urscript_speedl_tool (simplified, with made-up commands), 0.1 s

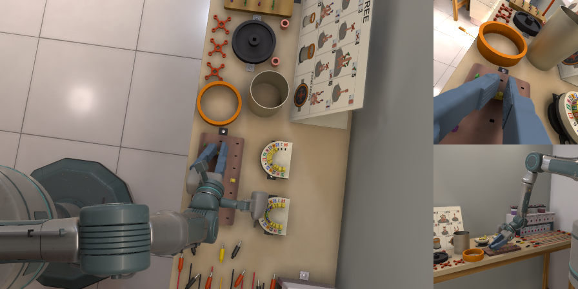R 29 1266 153, 21 59 78, 98 -16 -14, 11. Base. Camera 1301, 1 99 13, 100 -1 0

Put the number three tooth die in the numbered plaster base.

speedl(in_tool([0.046, 0.009, -0.035, 0.00, 0.00, 0.00]), a=5)
rq_move(229)
set_base([0.000, 0.000, 0.00])
